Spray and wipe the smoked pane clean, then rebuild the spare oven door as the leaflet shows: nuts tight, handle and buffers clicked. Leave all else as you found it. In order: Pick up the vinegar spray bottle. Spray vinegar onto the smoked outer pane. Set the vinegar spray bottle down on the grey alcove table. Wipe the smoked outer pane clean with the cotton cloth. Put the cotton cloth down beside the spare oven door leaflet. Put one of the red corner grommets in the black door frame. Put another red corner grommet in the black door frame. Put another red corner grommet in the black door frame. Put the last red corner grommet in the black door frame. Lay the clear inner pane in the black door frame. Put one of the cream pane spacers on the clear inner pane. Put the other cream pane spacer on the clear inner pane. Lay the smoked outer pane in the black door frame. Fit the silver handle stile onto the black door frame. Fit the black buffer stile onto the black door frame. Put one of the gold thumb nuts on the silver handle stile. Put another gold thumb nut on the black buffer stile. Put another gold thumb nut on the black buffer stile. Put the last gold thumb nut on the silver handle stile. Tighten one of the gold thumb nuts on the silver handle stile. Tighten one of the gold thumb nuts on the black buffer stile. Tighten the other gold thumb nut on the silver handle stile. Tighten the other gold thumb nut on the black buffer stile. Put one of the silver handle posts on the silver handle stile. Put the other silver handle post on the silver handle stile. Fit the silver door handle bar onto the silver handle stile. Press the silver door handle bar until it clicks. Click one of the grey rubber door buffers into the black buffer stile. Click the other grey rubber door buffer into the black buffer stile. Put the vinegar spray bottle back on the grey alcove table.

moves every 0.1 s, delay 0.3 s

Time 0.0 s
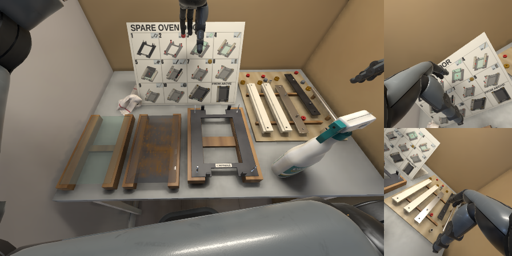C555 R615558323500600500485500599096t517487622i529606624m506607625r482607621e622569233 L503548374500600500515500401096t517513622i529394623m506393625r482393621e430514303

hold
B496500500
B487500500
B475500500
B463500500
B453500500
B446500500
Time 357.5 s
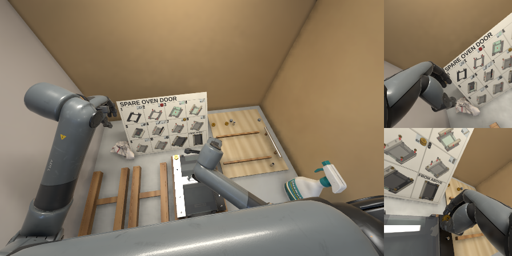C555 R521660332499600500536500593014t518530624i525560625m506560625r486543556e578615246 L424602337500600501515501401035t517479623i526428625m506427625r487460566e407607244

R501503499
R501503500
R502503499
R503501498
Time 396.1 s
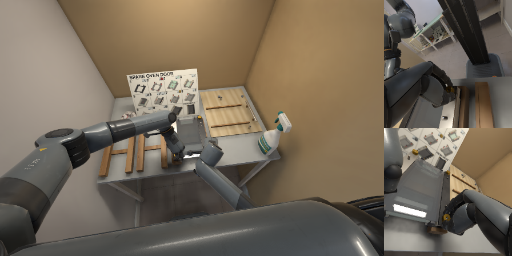C555 R518672340499600500520500598012t516532624i525562625m506559624r486543556e567617243 L479673335500600500431500573013t517468623i525438625m506439623r486457557e420579295

hold
hold
R499500500
R500500500
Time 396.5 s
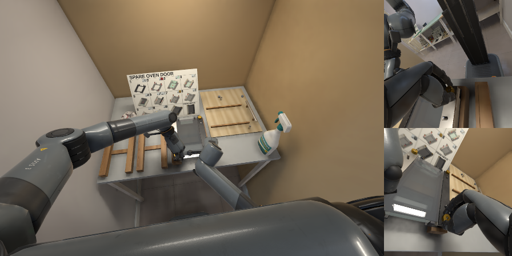C555 R519672340499600500520500598012t516532624i525562625m506559624r486543556e568617243 L479673335500600500431500573013t517468623i525438625m506439623r486457557e420579295

hold
hold
hold
Rt505520493 Lt501482494
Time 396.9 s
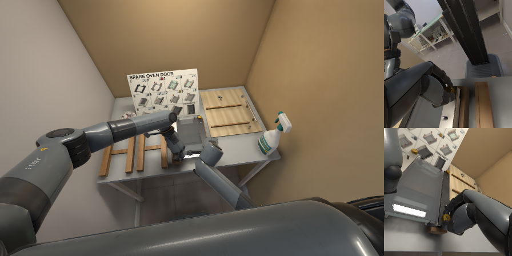C555 R519672340499600500520500598012t517532624i525562625m506559624r486543556e568617243 L479673335500600500431500573013t517468623i525438625m506439623r486457557e420579295

Rt502510498i499494499m500496499 Lt500491498i500505499m500504499
Rt499500500i500501500m500501500 Lt500501500i500499500m500500501
Rt499499500 Lm500499500
Rt500499500i500501500m500502500 Lt500501500i500498500m500498500
Rt500498500i500502500m500502500 Lt500501500i500498500m500498500
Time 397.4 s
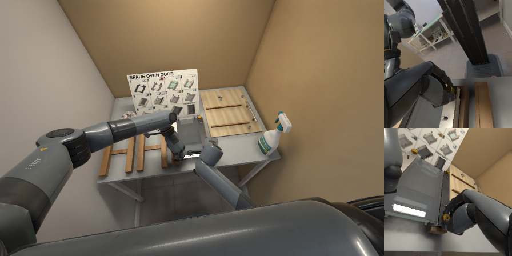C555 R519672340499600500520500598014t517531624i525563625m506559625r486543556e568617243 L479673335500600500431500573014t517469624i525438625m506439624r486457557e420579295

Rt500497500i500503500m500503500 Lt500502500i500497500m500497500
Rt500496499i500504499m500505499r500499504
Rt500498500i500502500m500505500r500497506 Lr500500501
Rr500497507 Lt500501500r500501505
Ri500499500m500501501r500499506
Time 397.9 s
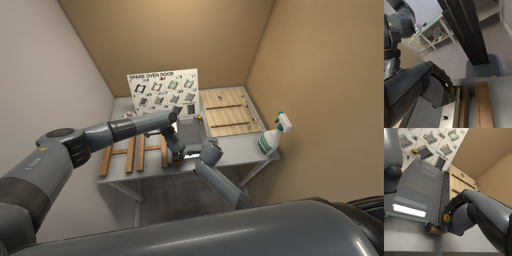C555 R519672340499600500520500598020t516528624i525566625m506563624r486543556e568617243 L479673335500600500431500573020t517471624i525434625m506436624r486457557e420579295

R500500500500493500500r500500504 L500499500500493500500m500499501r500501505
R499500500500481500500r500501503 L500499500500482500500r500501505
R499500500500467500500 L500500499500468500500r500501504
R500500500500455500500r500500501e555481525 L500501499500455500500r500501503e461496480
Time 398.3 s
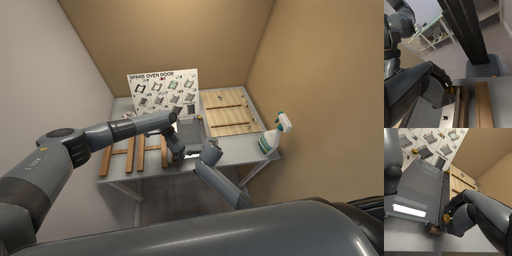C555 R519672340499600500519500598024t516526624i525567625m506567625r487540564e569617243 L479673335500600500430500572022t517472624i525433625m506435624r487458561e419579294

R500500499499453501500 L500500499501453499500r500501502
R501500499499459501500 L500500499500459499500
R501500500499464501500 L500501499500463499500
R501500500499465501500 L500501499500465499500e482507477
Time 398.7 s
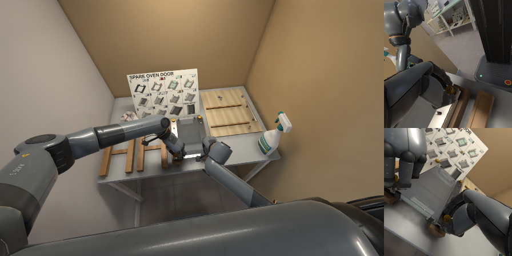C555 R519673340500600500465500594024t516526624i525567625m506567625r487540567e589610253 L479673335499600500403499526022t517472624i525433625m506434625r487459566e405577287

R500500500499466500500 L501500498501467499500e485524466
R501500500499467500500 L502500498501468499500
R501500500499466501500 L502500498501467499500
R502500501499464500500 L501500500501463500500
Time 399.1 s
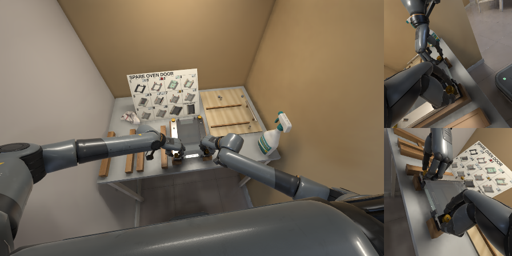C555 R518673339500600500421500561023t516526624i525567625m506566625r487540567e602595271 L479673335500600499404500471022t517472624i525433625m506434625r487460567e397581277

R503500501499462500500m500501500 L500500500501460501500
R502500500499457500500 L500501501501456501500
R499500499499451500500 L500501501501451500500
R498499500498446500500 L499501500501446501500
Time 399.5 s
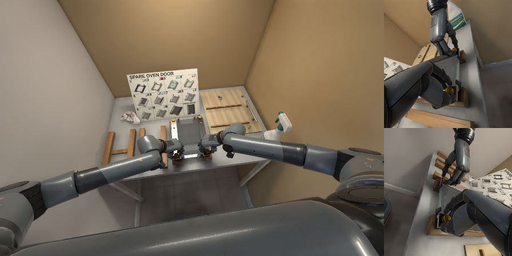C555 R519673339501600500401501512023t516526624i525567625m506566625r487540567e603580292 L480672334501600499432500427022t517472624i525433625m506434625r487460567e401599256

R499499500498445500500 L500500500500445501500e561527475
R499499500499451500500 L501500500500451501500
R499500501499462499500 L501500500500462502500e535507503
R499500500499476499500 L500500499500476502500e516501510
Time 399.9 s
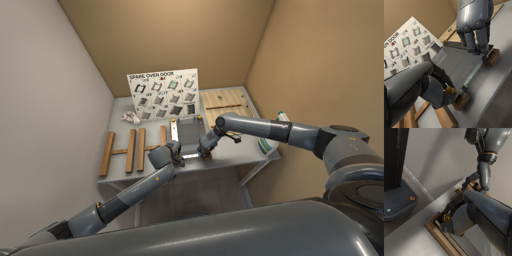C555 R519673340500600500419500442024t516526624i525567625m506567625r487540567e589581304 L479672335502600500501500400022t517472624i525433625m506434625r487460567e424615241

L499500499501490501500
R500500499500497499500
hold
R500500499500500500500 L501500500
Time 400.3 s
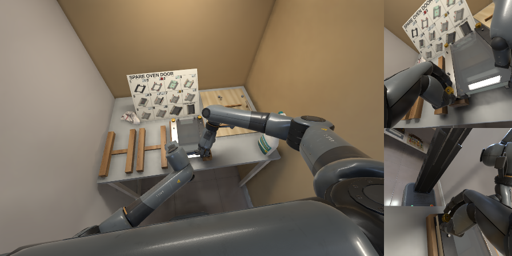C555 R519673340500600500455500411024t516526624i525567625m506567625r487540567e579581308 L479672334501600501547500412022t517472624i525433625m506434625r487460567e433617242

Rt501507499i499495500m500495500 Lt500495500i499506500m500506500
hold
Rt500507500i499494500m500495500 Li499506500m500506500
Rt500500499i500499500m500495500 Lt500497499i500503499m500502499
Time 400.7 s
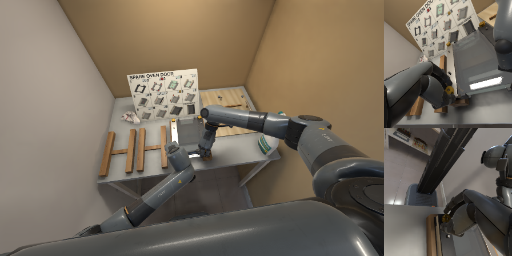C555 R519673340500600500456500410024t516527624i525567625m506567625r487540567e579582309 L479673335501600501547501412022t517472624i525434625m506434625r487460567e433617242

Rm500495500 Lt501489497i500506498m500505497r500500498
R500500500t501506498i500495499m500498499 Lt501482494i499509497m500508496r500500497
Rt501514497i499492498m500497498r500500498
Rt502517496i499491497m500495497r500500497 Lt501487496i499507497m500506497r500500497
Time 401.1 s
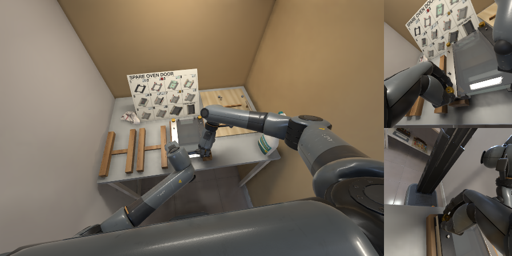C555 R519673340500600500456500410016t517529624i525564625m506561625r487540567e579581309 L479673335501600501547501412015t517470624i525438625m506438625r487460566e433617242

R500500500500506500500 L500499500500506500500r500500497
R500500500500517500500i499491497r500500497 L499500500500517500500r500500497
R500500499500530500500m500494497r500500497 L499500500500530500500r500500497
R500500499500543500500t502515495 L499499500500543500500t501486496r500500497e451485509
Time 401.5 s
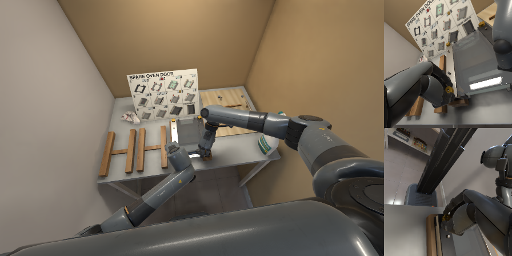C555 R519673339500600500453500412013t517532623i525563625m506561625r487540564e580582308 L479673334501600501544500410014t517469623i525438624m506438624r487460562e432617242

R500500499500552500500t502517495i499490497m500493497r500500497 L499499500500552500500t501484495i499508498m500507497
R500500500501554500500t503519494 L499499500500555500500t501482494i499509498m500508497r500499498
R500500500501551500500t504520493i499489496m500492496r500501497 L499499500500552499500m500509497e452459540
R500501500501545501500e523506468 L499500500499545499500i499509497r500499499
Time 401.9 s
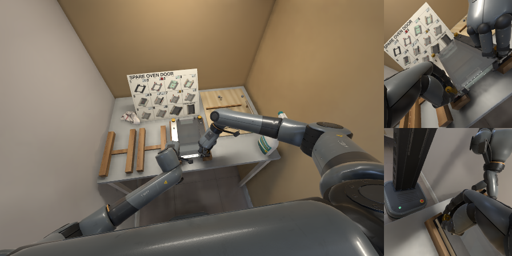C555 R519673339501600499411501454013t516532623i525562625m506561624r487540561e593581300 L479673335500600501485501401014t517469623i525439624m506439624r487460559e413611245

R500501499501541501500r500501498 L499500501499541499500t502482494r500499499
R499500499501536501500 L499500501499536499500
R499500499501531501500 L499500501500531500500
R499500499501529501500r500501499 L499500501500528500500
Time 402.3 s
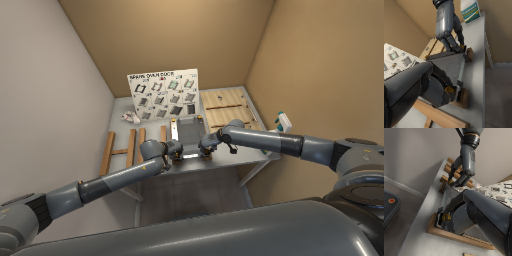C555 R519673339501600499403501523013t516532623i525562625m506561624r487541558e604584286 L480673334501600501424501435013t517468623i525439624m506439624r487459557e398592264

R499500500501528500500 L498500502499527500500e512460543
R498500500501528500500 L498500502499528501500e515478529
R498500500501529500500 L499500502500529501500
R499500500501530499500 L500500501499530500500e515513505
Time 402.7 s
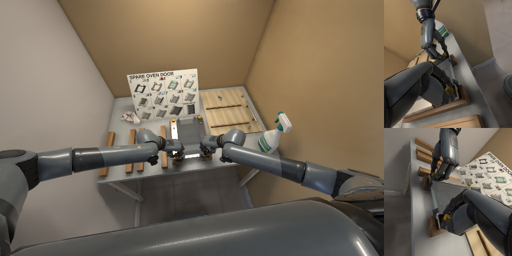C555 R519673339499600499423500563013t516532623i525562625m506561624r487542557e602596270 L479673334501600501403501474013t517468623i525439624m506439624r487458557e398574283

R499500500500533499500 L500500501499533500500
R499500500500542499500 L500500502499542500500
R499500500500547499500 L500500502499547500500
R499500500501541499500 L500499501500541500500
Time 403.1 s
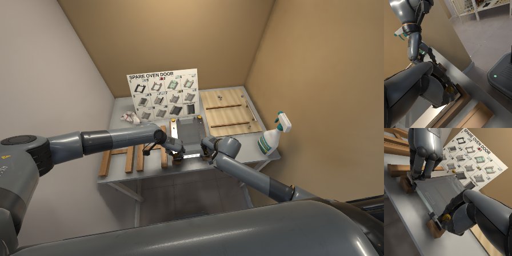C555 R519672340499600499459500591013t516532623i525562625m506561624r486542557e590609253 L479672335500600501402500519013t518468623i525439625m506439625r487458557e405576288

R499500500501529499500 L501499501500529500500
R499499500500514499500 L501499501499514501500
R499499500500504499500 L501499501500504501500
hold
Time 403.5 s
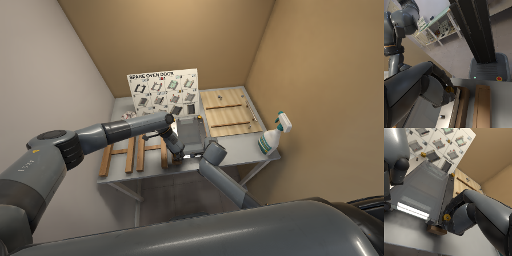C555 R519672340498600500516500599012t516532623i525562625m506561624r486542557e569617243 L479673335501600500429500570013t518468623i525439625m506439625r487458557e419579294

L500499501500500500500
hold
Lt500485495i499509497m500507497r500499499
Rt503513496i499492498m500495498 Lt500490497i500506498m500505498
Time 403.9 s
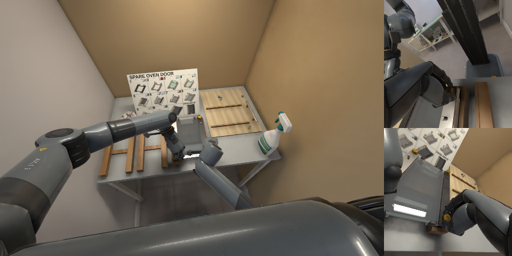C555 R519672340499600500520500598012t516532623i525562625m506561624r486542557e568617243 L479672335500600500431500573013t518468623i525438625m506439625r487458557e420579295

Rt501503500i500498500m500499500 Lt500497500i500501500m500501500r500500501
Rt500499500i500501500m500501500 Lt500501500i500499500m500499500r500501501
Rt500499500i500501500m500501500 Lt500501500i500499500m500499500
Rt500498499i500502499m500502499 L500500500t500502500i500498500m500498500
Rt500498500i500502500m500502500 Lt500502500i500498500m500498500
Rt500497500i500503500m500503500 Lt500503500i500498500m500497500
Rt500498500i500502500m500502500 Lt500502500
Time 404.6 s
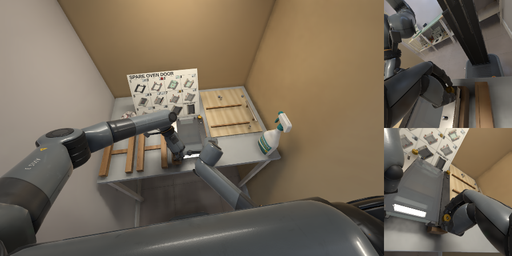C555 R518672340499600500520500598017t516530623i525564625m506563624r486542557e568617243 L479672335500600500431500573018t518470624i525436625m506437625r487458557e420579295

Rm500501500r500499502 Lt500501500m500498500r500501502
Rt501500500r500499505 Lr500501505
R501501500500497500500t501500500m500501500r500498507 L500500500500497500500t499500500r500502506
R501501500500486500500r500498506 L500500500500486500500r500501506e488497496
R500500500500473500500r500499505 L500500499500473500500r500500504
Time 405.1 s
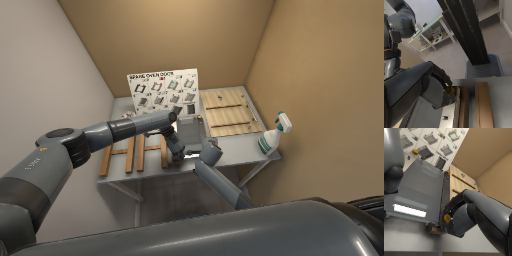C555 R518672340499600500520500598022t516527623i525567625m506566624r487541559e568617243 L479672335500600500431500573023t518473624i525434625m506434625r487459559e420579295

R500500500500459500500r500500503e550484520 L500500499500460500500r500499503
R500500499500452500500 L500500499500453500500
R501500499499457501500 L500500499501457500500r500500501e468491483
R501500500499463501500 L500500499501463499500
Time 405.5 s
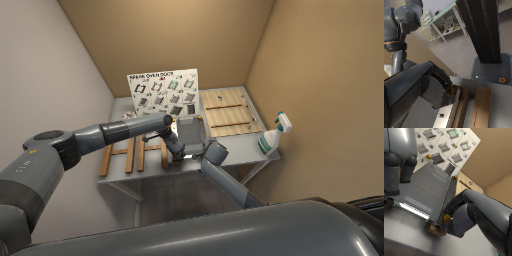C555 R518673340500600500481500598023t517527623i525567625m506567624r487540566e581614247 L479673335500600500409500542023t517473624i525434625m506433625r487460566e410578290

R500500500499466501500 L500500500500466499500m500500499e481499484
R500499500499467500500 L501500499500467499500e484515474
R501499500499468500500 L502500498501468499500
R501499500499468501500 L502500498501468499500
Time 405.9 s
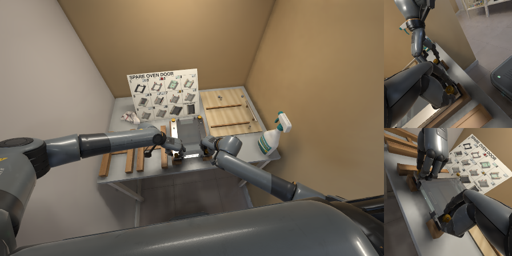C555 R518673339500600500429500571023t517527623i525567625m506567624r487540566e599601264 L479673335499600500401499484023t517473624i525434625m506433625r487460567e399575283

R501500500499466501500 L501500499501466499500
R502500501499463500500 L501500500501462500500
R502500501499460500500e486480537 L500500500501459501500
R501499501499455500500m500500501 L499501501501454501500
